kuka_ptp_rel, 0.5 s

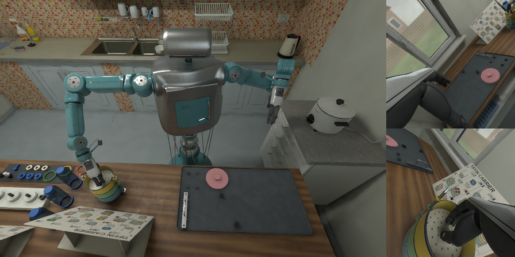R joints 65 105 -98 101 129 -21 -54, 314 -546 149, 2 0 -100, 96 27 1, 22, tips 16 28 124, 22 65 126, 4 65 125. L joints 15 67 32 136 94 -101 13, 319 340 402, 0 0 -100, -88 48 0, 96, tips 15 12 123, 21 -106 124, 4 -106 125. Torso joints 390. Base. Camera 834 -185 991, -65 17 -74, 26 97 0

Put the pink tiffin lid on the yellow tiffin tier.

R: PTP_REL {A1 -6.11, A2 7.36, A3 16.48, A4 10.02, A5 -10.56, A6 -7.14, A7 16.16}
L: PTP_REL {A1 0.01, A2 0.03, A3 -0.08, A4 -0.05, A5 -0.03, A6 0.06, A7 -0.03}
